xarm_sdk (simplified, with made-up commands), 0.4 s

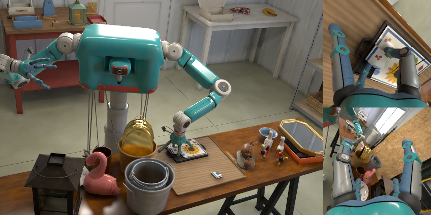R 352 -310 439, 20 98 -7, 98 -20 -5, 126, tips 0 -73 123, 72 0 123, 0 72 123, -72 0 123. L 318 321 31, -16 0 -99, -96 -23 16, 44, tips 0 30 123, 90 0 114, 0 -28 123, -90 0 113. Base. Camera 1856 43 1215, -85 10 -51, 5 99 11
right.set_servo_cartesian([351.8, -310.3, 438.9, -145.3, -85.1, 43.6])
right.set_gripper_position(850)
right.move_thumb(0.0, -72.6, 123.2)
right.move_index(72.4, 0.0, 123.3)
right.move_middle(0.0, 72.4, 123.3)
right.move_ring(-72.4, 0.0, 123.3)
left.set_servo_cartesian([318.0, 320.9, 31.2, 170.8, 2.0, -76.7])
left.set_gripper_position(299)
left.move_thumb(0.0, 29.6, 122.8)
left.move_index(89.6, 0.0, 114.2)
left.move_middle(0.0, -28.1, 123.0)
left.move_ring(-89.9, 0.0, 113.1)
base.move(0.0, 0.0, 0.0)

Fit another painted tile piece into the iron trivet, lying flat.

right.set_servo_cartesian([351.8, -310.3, 438.9, -145.6, -85.1, 43.9])
left.set_servo_cartesian([318.1, 320.9, 31.3, 170.8, 2.0, -76.7])
left.set_gripper_position(344)
left.move_thumb(0.0, 32.3, 122.9)
left.move_index(91.1, 0.0, 113.7)
left.move_middle(0.0, -30.9, 123.1)
left.move_ring(-89.6, 0.0, 113.3)
